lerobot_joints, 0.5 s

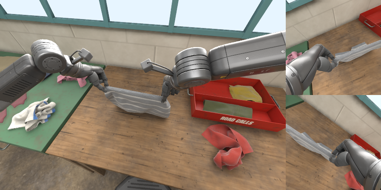R joints 125 30 -114 125 -102 66 -74, 400 -52 1012, -12 15 -98, 99 -9 -14, 0, tips 16 39 125, 16 54 126, 6 44 71, -10 41 62, -22 40 56. L joints 63 60 -47 119 76 -78 51, 438 195 1010, -18 -32 -93, -98 15 14, 0, tips 16 -41 123, 17 -55 124, 7 -45 63, -10 -43 56, -22 -42 51. Torso joints 287. Base. Head 4 46. Camera 94 7 1375, 66 5 -75, 7 -100 0
{"right_j1.pos": 124.7, "right_j2.pos": 29.9, "right_j3.pos": -114.3, "right_j4.pos": 124.7, "right_j5.pos": -102.3, "right_j6.pos": 66.3, "right_j7.pos": -74.0, "right_grip.pos": 0, "right_thumb_x.pos": 15.7, "right_thumb_y.pos": 39.0, "right_thumb_z.pos": 124.5, "right_index_x.pos": 16.3, "right_index_y.pos": 53.8, "right_index_z.pos": 125.5, "right_middle_x.pos": 6.4, "right_middle_y.pos": 43.6, "right_middle_z.pos": 70.7, "right_ring_x.pos": -9.8, "right_ring_y.pos": 41.2, "right_ring_z.pos": 62.4, "right_little_x.pos": -21.5, "right_little_y.pos": 40.0, "right_little_z.pos": 56.5, "left_j1.pos": 63.2, "left_j2.pos": 59.7, "left_j3.pos": -47.1, "left_j4.pos": 119.0, "left_j5.pos": 76.3, "left_j6.pos": -78.4, "left_j7.pos": 51.5, "left_grip.pos": 0, "left_thumb_x.pos": 16.1, "left_thumb_y.pos": -41.1, "left_thumb_z.pos": 123.1, "left_index_x.pos": 16.5, "left_index_y.pos": -55.0, "left_index_z.pos": 123.9, "left_middle_x.pos": 6.8, "left_middle_y.pos": -44.8, "left_middle_z.pos": 62.8, "left_ring_x.pos": -10.0, "left_ring_y.pos": -43.3, "left_ring_z.pos": 55.8, "left_little_x.pos": -21.9, "left_little_y.pos": -42.2, "left_little_z.pos": 51.0, "t1.pos": 287.4, "forward.pos": 0.0, "left.pos": 0.0, "turn_left.pos": 0.0, "pan.pos": 4.0, "tilt.pos": 46.0}

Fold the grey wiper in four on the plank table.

{"right_j1.pos": 124.7, "right_j2.pos": 30.0, "right_j3.pos": -114.3, "right_j4.pos": 124.7, "right_j5.pos": -102.3, "right_j6.pos": 66.3, "right_j7.pos": -74.0, "right_grip.pos": 0, "right_thumb_x.pos": 14.9, "right_thumb_y.pos": 41.1, "right_thumb_z.pos": 124.0, "right_index_x.pos": 16.8, "right_index_y.pos": 50.3, "right_index_z.pos": 124.4, "right_middle_x.pos": 6.4, "right_middle_y.pos": 43.7, "right_middle_z.pos": 70.2, "right_ring_x.pos": -9.8, "right_ring_y.pos": 40.8, "right_ring_z.pos": 62.9, "right_little_x.pos": -21.2, "right_little_y.pos": 39.8, "right_little_z.pos": 55.9, "left_j1.pos": 63.2, "left_j2.pos": 59.8, "left_j3.pos": -47.0, "left_j4.pos": 119.0, "left_j5.pos": 76.4, "left_j6.pos": -78.4, "left_j7.pos": 51.4, "left_grip.pos": 0, "left_thumb_x.pos": 17.4, "left_thumb_y.pos": -57.6, "left_thumb_z.pos": 116.2, "left_index_x.pos": 19.1, "left_index_y.pos": -39.8, "left_index_z.pos": 117.1, "left_middle_x.pos": 6.8, "left_middle_y.pos": -44.7, "left_middle_z.pos": 62.7, "left_ring_x.pos": -10.1, "left_ring_y.pos": -43.6, "left_ring_z.pos": 55.6, "left_little_x.pos": -21.5, "left_little_y.pos": -42.2, "left_little_z.pos": 51.1, "t1.pos": 287.4, "forward.pos": 0.0, "left.pos": -0.1, "turn_left.pos": 0.0, "pan.pos": 4.1, "tilt.pos": 46.1}
